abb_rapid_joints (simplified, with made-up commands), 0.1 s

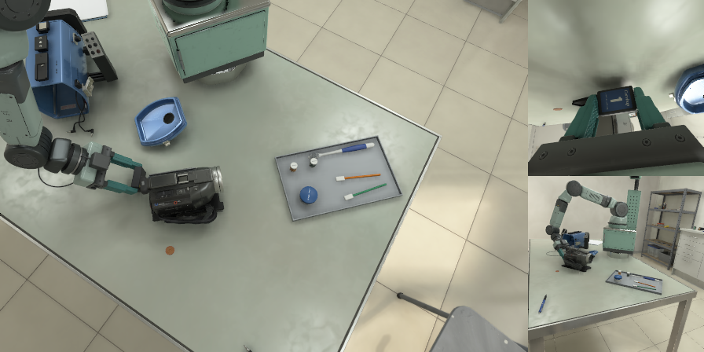R joints 60 68 -5 93 -133 -61 15, 293 -333 34, 33 63 -71, -89 46 0, 55. Camera 694 -195 811, -32 19 -93, 43 90 4
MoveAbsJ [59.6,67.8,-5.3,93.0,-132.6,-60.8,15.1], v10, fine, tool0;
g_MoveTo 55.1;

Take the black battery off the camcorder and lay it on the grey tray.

MoveAbsJ [60.3,62.6,-6.0,94.9,-134.2,-63.6,14.9], v300, fine, tool0;
g_MoveTo 45.1;
